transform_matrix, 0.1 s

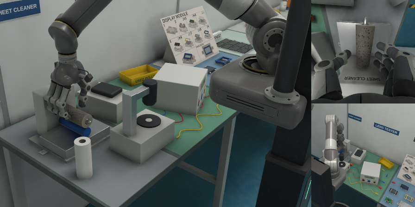R 594 326 142, 1 0 -100, -2 100 0, 70, tips 0 -48 176, 30 46 178, 0 46 178, -30 46 178. Base. Camera -319 1040 769, 53 -70 -47, -78 -62 3
matrix: -1.000 -0.016 0.008 0.594 -0.016 1.000 -0.003 0.326 -0.008 -0.004 -1.000 0.142; gripper: 0.070; thumb: 0.000 -0.048 0.176; index: 0.030 0.046 0.178; middle: 0.000 0.046 0.178; ring: -0.030 0.046 0.178
base: 0.000 0.000 0.000

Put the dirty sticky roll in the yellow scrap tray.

matrix: -1.000 -0.016 0.010 0.594 -0.016 1.000 -0.002 0.326 -0.010 -0.002 -1.000 0.132; gripper: 0.058; thumb: 0.000 -0.043 0.176; index: 0.030 0.041 0.178; middle: 0.000 0.041 0.178; ring: -0.030 0.041 0.178
